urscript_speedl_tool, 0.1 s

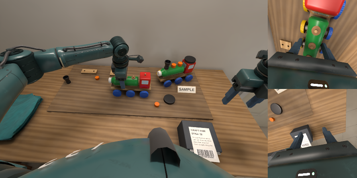R 350 337 238, 1 100 1, 99 0 -17, 67. L -53 448 450, 2 99 13, -5 13 -99, 66. Base. Head 10 49. Camera 527, 0 75 66, 100 0 0

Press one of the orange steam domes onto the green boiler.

speedl(in_tool([0.000, 0.000, 0.000, 0.00, 0.00, 0.00]), a=5) # right
rq_move(100) # right
speedl(in_tool([0.002, -0.015, -0.114, 0.00, 0.00, 0.00]), a=5) # left
rq_move(101) # left
set_base([0.000, 0.000, 0.00])
set_head([0.00, 0.00])
